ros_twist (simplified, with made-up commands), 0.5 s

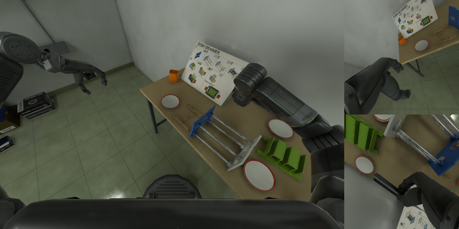R 484 -382 235, 58 -75 -31, -19 25 -95, 0, tips 16 39 124, 23 53 124, 6 53 124, -10 43 56, -22 42 51. L 480 336 292, 0 0 -100, -82 57 0, 61, tips 15 -8 124, 23 -85 125, 6 -84 125, -10 -40 66, -22 -39 59. Base. Head 0 52. Camera 82 0 628, 59 0 -81, 0 -100 0

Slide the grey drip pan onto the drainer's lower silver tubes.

right_twist: {linear: {x: 0.001, y: 0.000, z: 0.182}, angular: {x: -0.15, y: -0.10, z: -0.15}}
right_gripper: {position: 0.000}
right_thumb: {thumb_x: 0.000, thumb_y: 0.000, thumb_z: 0.000}
right_index: {index_x: 0.000, index_y: 0.000, index_z: 0.000}
right_middle: {middle_x: 0.000, middle_y: 0.000, middle_z: 0.000}
right_ring: {ring_x: 0.000, ring_y: 0.000, ring_z: 0.000}
right_little: {little_x: 0.000, little_y: 0.000, little_z: 0.000}
left_twist: {linear: {x: 0.001, y: 0.000, z: 0.000}, angular: {x: 0.00, y: 0.00, z: 0.00}}
left_gripper: {position: 0.061}
left_thumb: {thumb_x: 0.000, thumb_y: 0.000, thumb_z: 0.000}
left_index: {index_x: 0.000, index_y: 0.000, index_z: 0.000}
left_middle: {middle_x: 0.000, middle_y: 0.000, middle_z: 0.000}
left_ring: {ring_x: 0.000, ring_y: 0.000, ring_z: 0.000}
left_little: {little_x: 0.000, little_y: 0.000, little_z: 0.000}
cmd_vel: {linear: {x: 0.000, y: 0.000}, angular: {z: 0.000}}
head: {pan: 0.00, tilt: 0.00}
